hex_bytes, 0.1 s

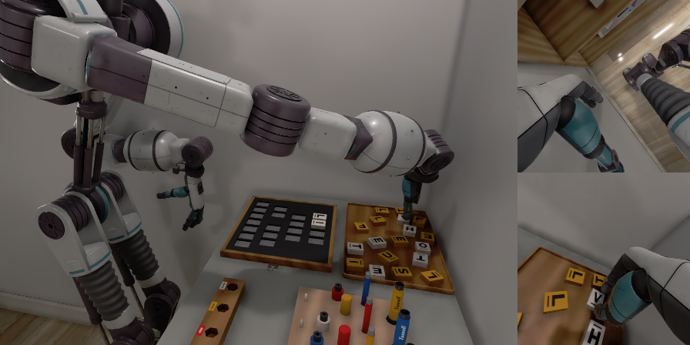R 448 503 993, -2 100 1, 39 0 92, 12, tips 21 35 153, 23 81 155, 9 54 93. L -291 606 1173, -73 63 27, -62 -78 12, 119, tips 21 14 152, 30 -130 154, 6 -130 154. Base. Camera 1374, 0 36 93, 100 -1 0

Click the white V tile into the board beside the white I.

816810823800800800E50800800800800800800800800800800800800800800800000800800800800800800800800800800800800
